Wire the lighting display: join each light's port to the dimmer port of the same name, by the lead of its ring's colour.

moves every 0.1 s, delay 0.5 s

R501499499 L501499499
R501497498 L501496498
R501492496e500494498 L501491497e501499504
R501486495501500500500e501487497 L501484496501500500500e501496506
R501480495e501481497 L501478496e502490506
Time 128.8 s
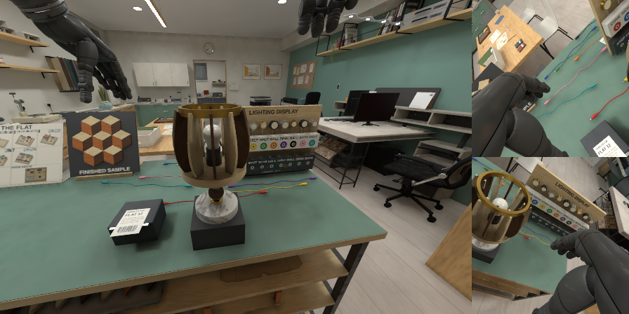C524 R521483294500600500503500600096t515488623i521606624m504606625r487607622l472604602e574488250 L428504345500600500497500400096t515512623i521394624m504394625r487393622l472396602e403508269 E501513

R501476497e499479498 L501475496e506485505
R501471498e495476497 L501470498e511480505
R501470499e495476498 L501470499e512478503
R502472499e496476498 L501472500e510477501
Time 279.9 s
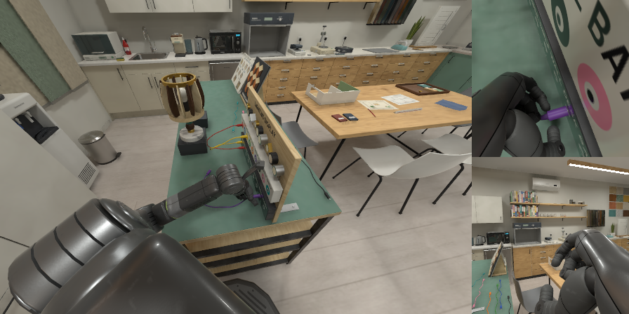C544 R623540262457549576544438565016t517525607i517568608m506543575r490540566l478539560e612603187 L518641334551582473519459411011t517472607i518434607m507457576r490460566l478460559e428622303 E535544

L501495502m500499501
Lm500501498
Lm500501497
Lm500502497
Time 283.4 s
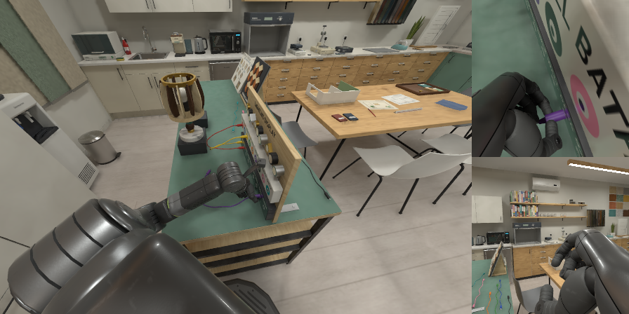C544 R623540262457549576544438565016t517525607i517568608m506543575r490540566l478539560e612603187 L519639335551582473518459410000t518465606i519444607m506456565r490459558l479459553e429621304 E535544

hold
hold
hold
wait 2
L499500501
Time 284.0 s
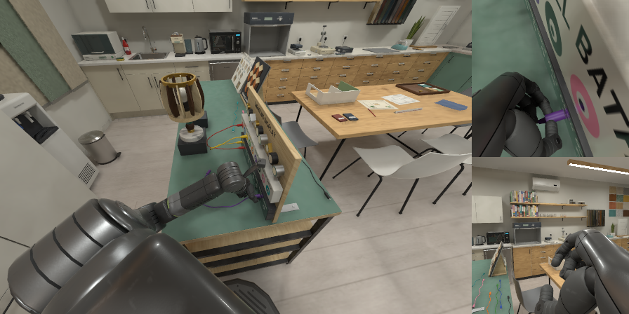C544 R623540262457549576544438565016t517525607i517568608m506543575r490540566l478539560e612603187 L519640335551582473518459410000t518464606i519444607m506455562r490457556l478458551e429621304 E535544

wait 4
L498500501
hold
L497500501
hold
hold
hold
L500500501
L503499501500499500500
L506499501500498500500
L507498501500498500500
L508498501500498499500
L508498501
hold
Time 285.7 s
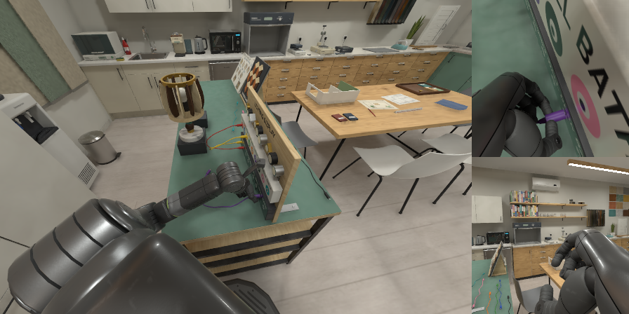C544 R623540262457549576544438565016t517525607i517568608m506543575r490540566l478539560e612603187 L518640335551582473518459410000t518464606i519444607m506455562r490457556l478458551e429622304 E535544

hold
L504499501500502500500
L501499501
L501499501500502500500
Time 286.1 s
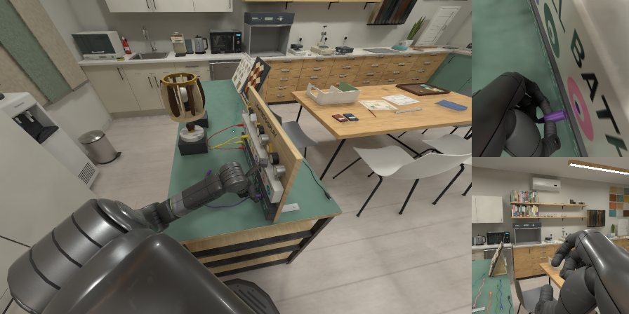C544 R623539262457549576544438565016t517525607i517568608m506543575r490540566l478539560e613603187 L520639335551582475521459411000t515464605i519444607m506455562r490457556l478458551e432622304 E535544

hold
hold
hold
L500499500
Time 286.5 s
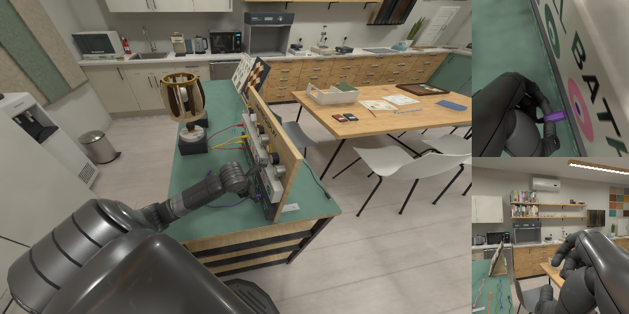C544 R623539262457549576544438565016t517525607i517568608m506543575r490540566l478539560e612603187 L520639335551582474520459411000t516464605i519444607m506455562r490457556l478458551e431622304 E535544

L498499500
L496499500
L495499500
L495499500
L495499500
hold
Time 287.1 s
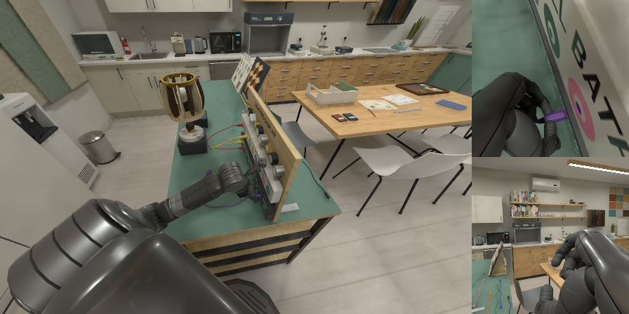C544 R623540262457549576544438565016t517525607i517568608m506543575r490540566l478539560e612603187 L519639335551582474519459411000t517464606i519444607m506455562r490457556l478458551e430622304 E535544

L495499500
hold
hold
L498499500
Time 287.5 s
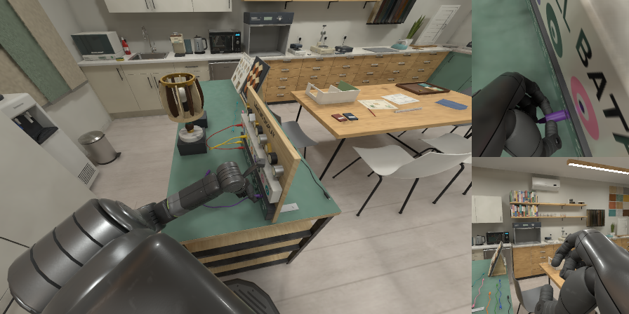C544 R623540262457549576544438565016t517525607i517568608m506543575r490540566l478539560e611603187 L518639335551582474519459411000t517465606i519444607m506455562r490457556l478458551e428621304 E535544

L500499501
L502499501
L504499501
L504499501
hold
L501499501
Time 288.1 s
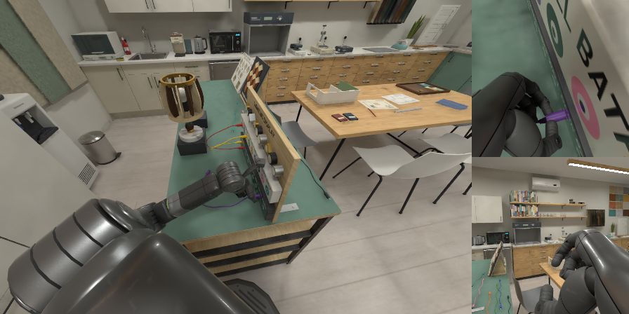C544 R623540262457549576544438565016t517525607i517568608m506543575r490540566l478539560e611603187 L518639335550582473519459411000t518465606i519444608m506455562r490457556l478458551e428622304 E535544

L500499501
L499499501
hold
hold
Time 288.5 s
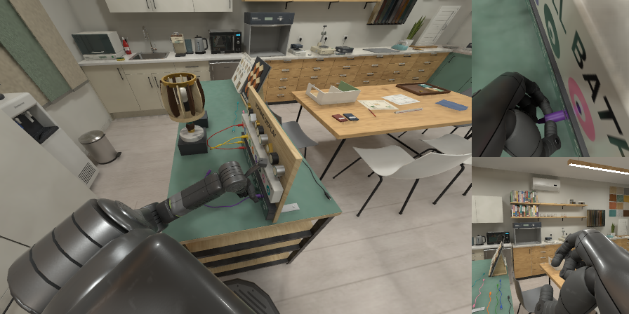C544 R623540262457549576544438565016t517525607i517568608m506543575r490540566l478539560e612603187 L519639335551582474519459411000t516464606i519444608m506455562r490457556l478458551e431622304 E535544

hold
Lt503487493i503513493
Lt500500499i500501500
Lt500501500i500499500
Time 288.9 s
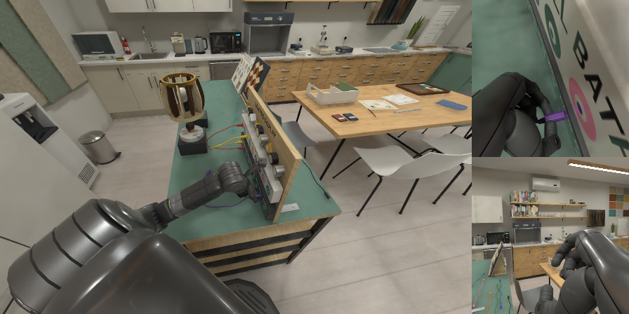C544 R623540262457549576544438565016t517525607i517568608m506543575r490540566l478539560e612603187 L519639335551582474519459411000t517464606i519444608m506455562r490457556l478458551e430622304 E535544

Lt500502500
Lt500502499i500499499
L500500500t500503499i500498499
Lt500508500i499491499m500501504r500502504l500501503
Lt501509502i499488499m500502507r500501504
Lt501505501i499492500m500501508r500502507l501502506
Li500498500m500501507
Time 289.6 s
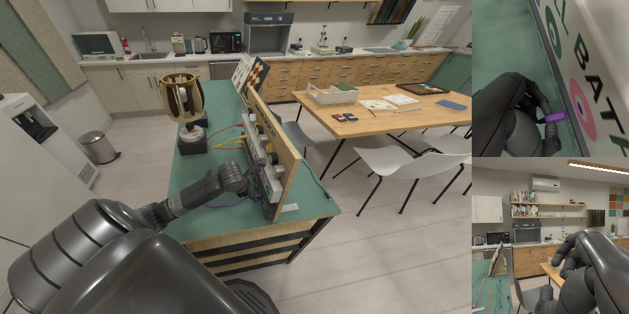C544 R623540262457549576544438565016t517525607i517568608m506543575r490540566l478539560e612603187 L519639335551582474519459411004t516467606i518442608m506455562r490457556l478458551e430622304 E535544

Li500501501m500500505r500500504l500500503
Lr500500502l500500502
L497493500501498500500r500500502l500500502
L493483499502495500500m500500501
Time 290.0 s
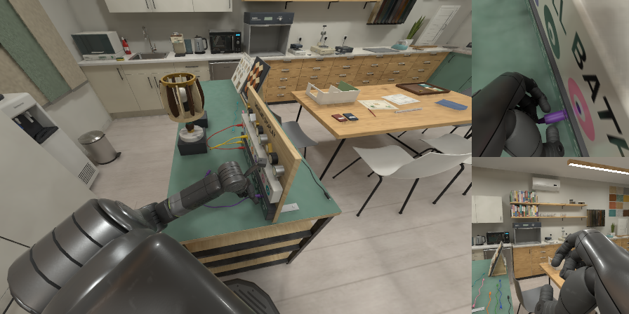C544 R623540262457549576544438565016t517525607i517568608m506543575r490540566l478539560e612603187 L519639335551582474519459411016t517475607i517432607m506456567r490458559l478459554e430622304 E535544

L485473500504490500500r500500502
L475467503506485501500r500501501
L467472512507483502500e488492505
L463484525507483502500e481489503
